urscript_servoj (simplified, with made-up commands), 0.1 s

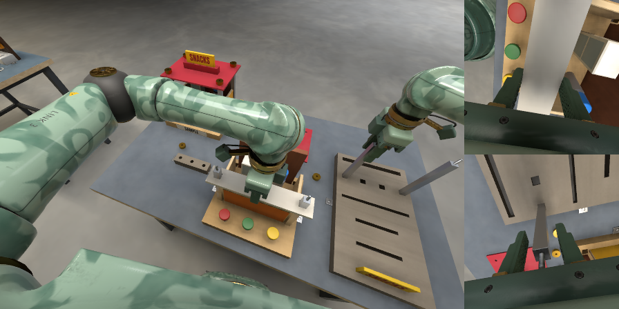R joints 88 50 -85 87 116 -104 -11, 538 -318 169, 0 0 -100, -99 17 0, 40. L joints 89 12 -91 112 117 -110 36, 353 -11 178, 0 0 -100, 99 -17 0, 51. Torso joints 317. Base. Camera 147 14 584, 59 12 -80, 19 -98 0
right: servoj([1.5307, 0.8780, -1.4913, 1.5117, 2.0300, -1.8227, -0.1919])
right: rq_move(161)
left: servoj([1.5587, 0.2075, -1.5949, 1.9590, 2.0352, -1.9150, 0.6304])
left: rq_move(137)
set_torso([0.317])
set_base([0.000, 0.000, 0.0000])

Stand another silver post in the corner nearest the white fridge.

right: servoj([1.5270, 0.8753, -1.4923, 1.5065, 2.0305, -1.8234, -0.1988])
left: servoj([1.5053, 0.2090, -1.6176, 1.9475, 1.9621, -1.8941, 0.6108])
left: rq_move(160)
set_base([0.000, 0.000, 0.0002])
